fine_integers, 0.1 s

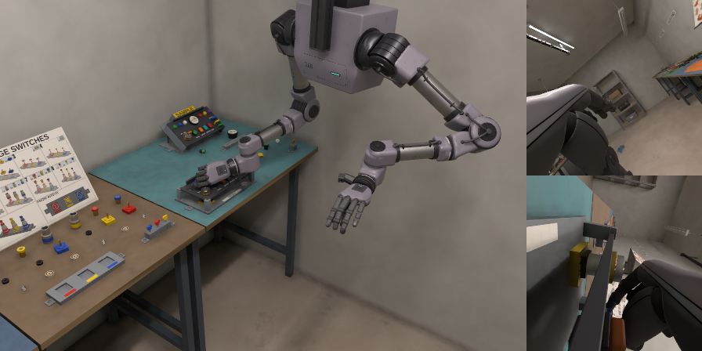R 410 -309 66, 51 -76 -41, 86 45 24, 6, tips 14 31 124, 22 59 126, 5 45 63, -12 43 56, -28 40 51. L 378 374 228, 60 22 -77, -72 -26 -64, 96, tips 15 12 123, 26 -105 124, 5 -106 125, -16 -106 122, -40 -102 103. Base. Camera 1211 1053 981, -56 -67 -49, -77 64 1
40953,-30889,6617,11762,16447,-4581,643,1433,3055,12400,2153,5945,12555,500,4451,6273,-1178,4291,5552,-2769,3989,5092,37844,37362,22756,-20621,14501,-5281,9600,1504,1199,12308,2592,-10546,12442,500,-10622,12529,-1612,-10634,12168,-3973,-10204,10318,0,0,0

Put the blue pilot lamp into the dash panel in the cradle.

40951,-30891,6615,11762,16446,-4585,728,1445,3016,12380,2149,5944,12495,500,4453,6265,-1159,4215,5622,-2748,3996,5085,37845,37342,22744,-20622,14500,-5284,9600,1500,1196,12309,2592,-10542,12444,500,-10618,12530,-1612,-10633,12168,-3972,-10201,10319,6,-16,0
